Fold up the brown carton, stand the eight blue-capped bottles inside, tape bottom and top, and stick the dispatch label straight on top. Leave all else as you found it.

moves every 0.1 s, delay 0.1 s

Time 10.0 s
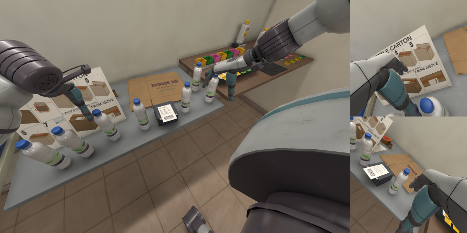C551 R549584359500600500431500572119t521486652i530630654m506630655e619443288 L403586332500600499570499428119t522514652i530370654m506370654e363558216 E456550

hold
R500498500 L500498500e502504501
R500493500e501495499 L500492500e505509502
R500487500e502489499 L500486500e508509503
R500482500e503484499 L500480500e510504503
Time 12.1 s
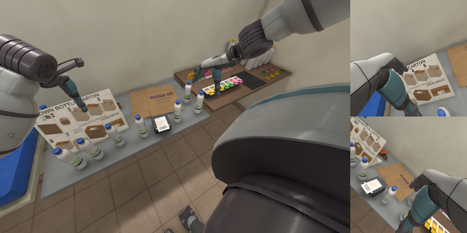C551 R537586372498600501431498572119t521486652i530630654m506630655e613449300 L390587344499600500570501428119t522514652i530370654m506370654e368583230 E456550

R500488500e511489510 L500491500500500499500e517490492
R500495500499500499500e509495511 L500499500e517498494
R500501500e503499508 L500506500499500499500e512507499
Le506510502
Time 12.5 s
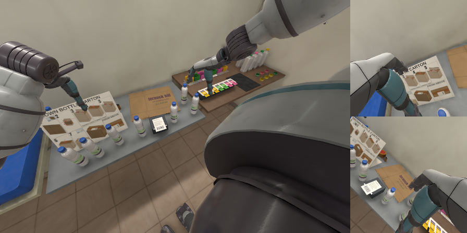C551 R531591378499600500431499572119t521486652i530630654m506630655e611454310 L384593351500600500570500428119t522514652i530370654m506370654e369588234 E456550

hold
R499496500
hold
E503500
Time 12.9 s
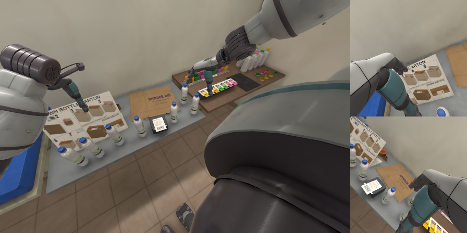C551 R531591378500600500431500572119t521486652i530630654m506630655e611453310 L385594350501600499570499428119t522514652i530370654m506370654e371591233 E456550

E521498
E551495
E585491
E612488
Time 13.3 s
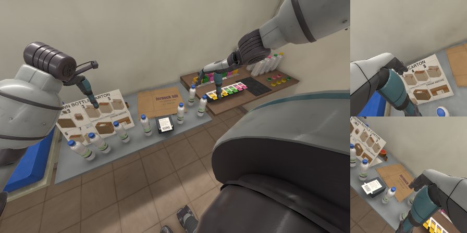C550 R549592373499600500440500580119t521486652i530630654m506630655e620454296 L400594363501600499561499421119t522514652i530370654m506370654e372591248 E463550

E623487
E617488
E594491
E559494
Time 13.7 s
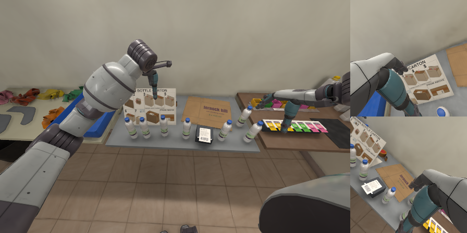C547 R612593330500600500486500599119t521486652i530630654m506630655e638455230 L477595393500600499515499401119t522514652i530370654m506370654e398592306 E492547

hold
hold
hold
hold
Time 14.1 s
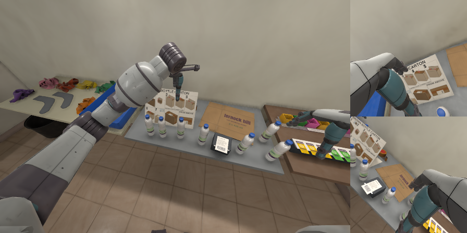C546 R626593312500600500500500600119t521486652i530630654m506630655e637455209 L502596394500600499500499400119t522514652i530370654m506370654e411592320 E500546

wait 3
B501498499
B503495497
B505491494
B507488491
